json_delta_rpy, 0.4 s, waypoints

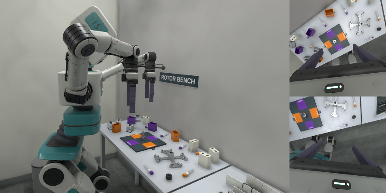R 292 -232 1020, 0 0 -100, 0 -100 0, 128. L 440 40 1008, 0 0 -100, 0 -100 0, 128. Base. Camera 197 -1096 1232, 18 97 -18, 98 -18 3

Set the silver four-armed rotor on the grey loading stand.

{"right": {"position": {"x": -1.0, "y": 0.0, "z": 0.4}, "rotation": {"roll": 0.0, "pitch": -0.1, "yaw": 0.0}}, "left": {"position": {"x": -1.0, "y": 0.0, "z": 0.5}, "rotation": {"roll": 0.0, "pitch": -0.1, "yaw": 0.0}}, "base": {"forward": 45.1, "left": 0.0, "turn_left": 0.1}}
